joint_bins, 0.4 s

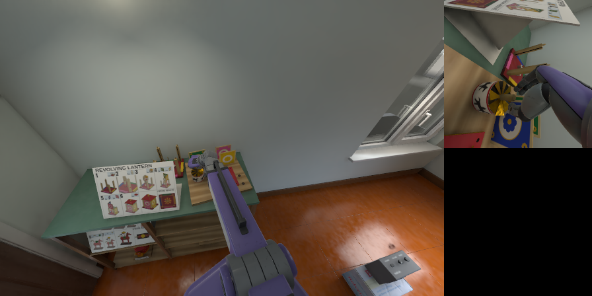R joints 15 84 27 32 -48 -90, 671 -101 133, 37 -31 -87, 63 78 0, 29, tips 15 26 122, 21 69 123, 4 70 123, -13 70 120, -28 72 108. Torso joints 670. Base. Camera 27 124 860, 64 -42 -65, -55 -84 0

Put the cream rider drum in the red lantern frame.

128 121 130 132 134 123 78 128 128 128 128 128 128 128 128 128 128 128 128 128 128 128 128 128 128 128
